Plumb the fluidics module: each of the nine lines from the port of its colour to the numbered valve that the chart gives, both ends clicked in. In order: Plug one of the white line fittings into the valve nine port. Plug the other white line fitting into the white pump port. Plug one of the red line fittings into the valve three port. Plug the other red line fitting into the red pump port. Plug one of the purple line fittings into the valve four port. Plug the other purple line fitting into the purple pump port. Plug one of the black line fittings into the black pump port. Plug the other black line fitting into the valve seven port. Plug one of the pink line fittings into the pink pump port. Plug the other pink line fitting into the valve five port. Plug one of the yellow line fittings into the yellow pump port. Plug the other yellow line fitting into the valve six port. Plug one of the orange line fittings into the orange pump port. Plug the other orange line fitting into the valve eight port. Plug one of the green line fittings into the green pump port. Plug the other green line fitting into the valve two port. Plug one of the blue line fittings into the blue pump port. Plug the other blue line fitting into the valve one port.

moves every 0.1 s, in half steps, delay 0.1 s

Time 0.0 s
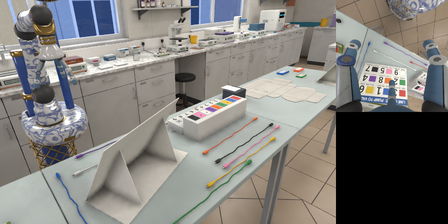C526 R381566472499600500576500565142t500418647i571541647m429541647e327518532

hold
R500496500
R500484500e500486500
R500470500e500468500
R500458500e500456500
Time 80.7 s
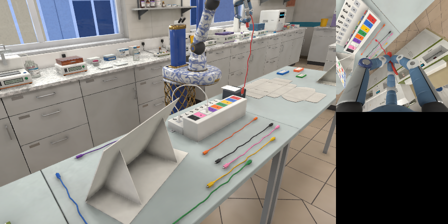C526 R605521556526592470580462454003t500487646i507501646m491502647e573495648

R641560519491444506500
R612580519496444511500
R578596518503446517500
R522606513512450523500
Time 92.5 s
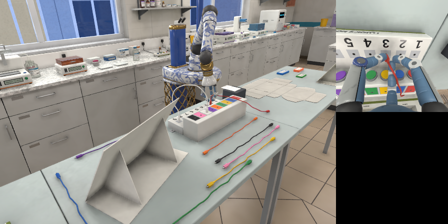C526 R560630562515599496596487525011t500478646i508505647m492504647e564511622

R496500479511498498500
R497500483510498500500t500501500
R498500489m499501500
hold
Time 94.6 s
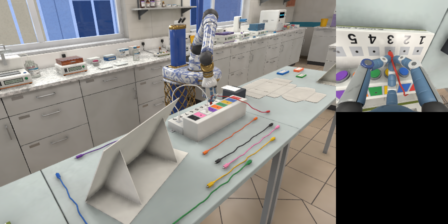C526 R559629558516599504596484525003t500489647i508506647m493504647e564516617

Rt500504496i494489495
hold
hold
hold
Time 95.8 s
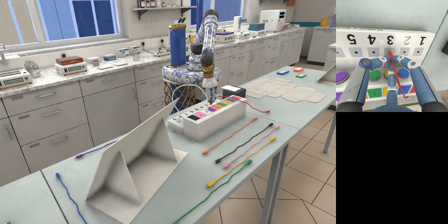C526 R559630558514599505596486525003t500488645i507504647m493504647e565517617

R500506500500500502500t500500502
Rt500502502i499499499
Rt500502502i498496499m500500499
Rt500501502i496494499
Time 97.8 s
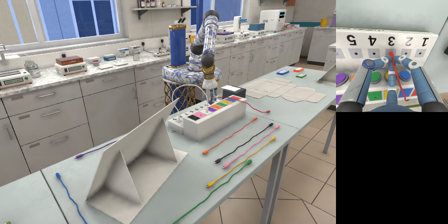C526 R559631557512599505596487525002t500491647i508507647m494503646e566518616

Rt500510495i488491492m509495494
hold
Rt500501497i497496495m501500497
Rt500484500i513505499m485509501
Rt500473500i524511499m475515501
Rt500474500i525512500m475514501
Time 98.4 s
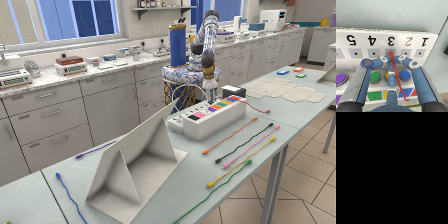C526 R559631558512599505596487525006t500487646i509507646m492504645e566517616

Rt500486499i516509500m484509500
hold
Rt500499500
hold
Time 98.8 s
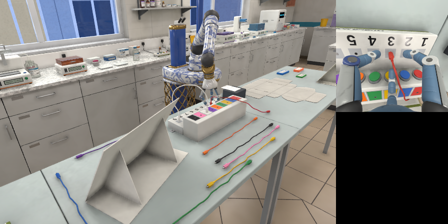C526 R559631558512599505596487525058t500463646i532519646m469518646e566517616

hold
Rm498501500
R496498499
R490496498m498502501
R481490494m498501501
R475482493m500500501
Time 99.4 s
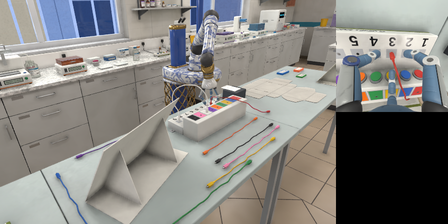C526 R557631557513599505596487525060t500462646i533519646m467519647e565517616

R475462493m501499500
R476442495
R482422496e499474524
R491406496
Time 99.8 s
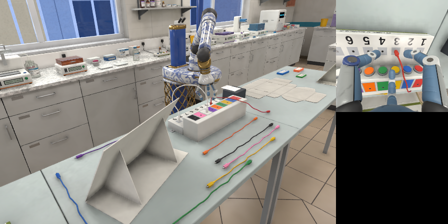C526 R552621556513599505596487525060t500462646i533519646m467519647e563515618

R498394498
R500390500
R500388500
R500390500
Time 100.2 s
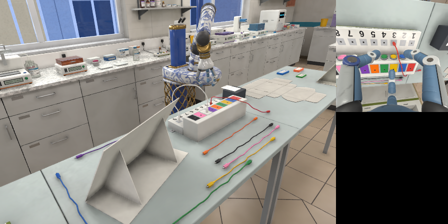C526 R552599555512599504596487525060t500462646i533519646m467519647e563507625

R500400500
R500416500
R500440500
R500462500
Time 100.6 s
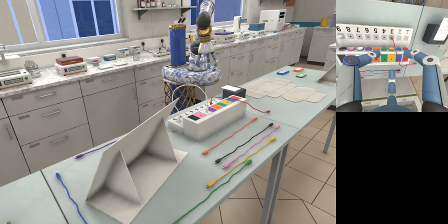C526 R552579555512599505596487525060t500462646i533519646m467519647e561503631

R500482500
hold
R500500500
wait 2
B500495500
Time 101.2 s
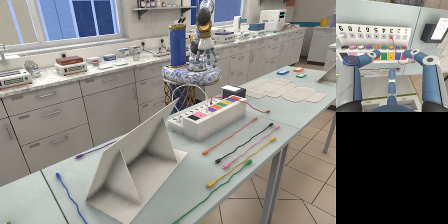C526 R551576555512599505596487525060t500462646i533519646m467519647e561502631

B500486500
B500476500
B499467500
B499459501
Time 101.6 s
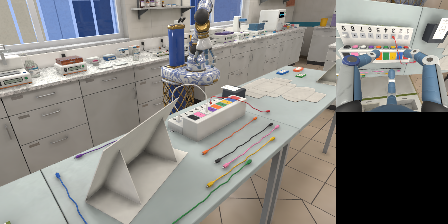C526 R548576552512599505596487525060t500462646i533519646m467519647e557502628

B499454501
B500450501
B499449500
B499451500
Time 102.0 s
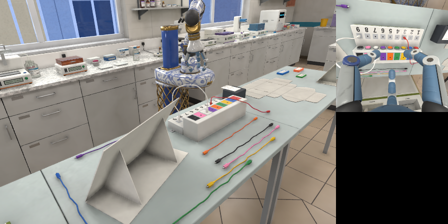C526 R533576540512599505596487525060t500462646i533519646m467519647e542502616

B499455500
B500460501
B500468501
B500477500
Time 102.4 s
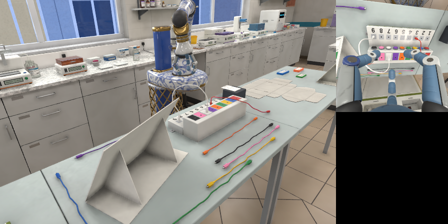C526 R519576527513599505596487525060t500462646i533519646m467519647e528502604

B499487500
hold
hold
hold
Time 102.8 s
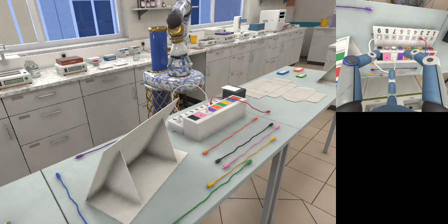C526 R514576523513599505596486525060t500462646i533519646m467519647e523503599

hold
hold
hold
R510494502500508500500
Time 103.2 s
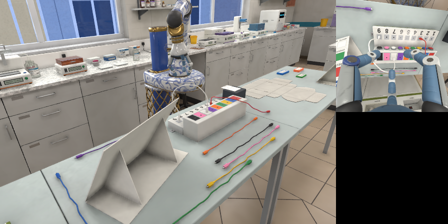C526 R514576523513599505596487525060t500462646i533519646m467519647e523502600

R524488505502518502500
R545488509504532503500
R567494514505544505500
R590506518507558506500
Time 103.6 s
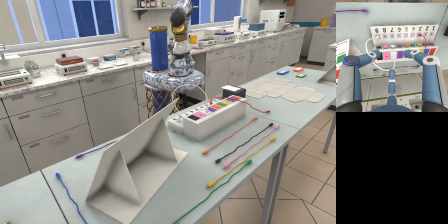C526 R519574524512599504598488513060t500462646i533519646m467519647e525501601

R606520520507566506500
R612532521505570505500
R610542520505570505500
R610546522505570505500
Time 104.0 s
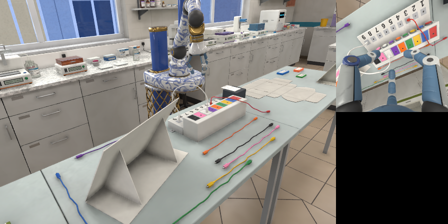C526 R540578528509600504594493468060t500462646i533519646m467519647e535500606

R610548522505570505500
R608548522503570505500e565520511
R608550522503570505500e569526510
R610552522504570503500e569532510
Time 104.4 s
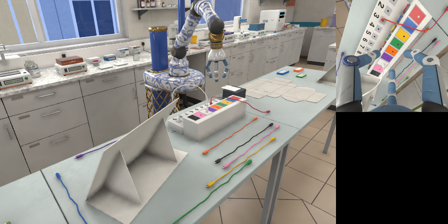C526 R562588532506600503567498425060t500462646i533519646m467519647e547503608

R608552522502572502500
R606552522501570504500
R608552522501570504500
R606554520502570502500
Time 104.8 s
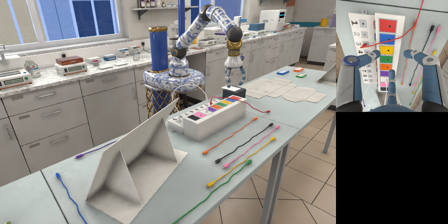C526 R585599537503600502521501402060t500462646i533519646m467519647e562511610

R604556521500570502500
R604558521500572502500
R604560521500570502500
R602562521500568502500
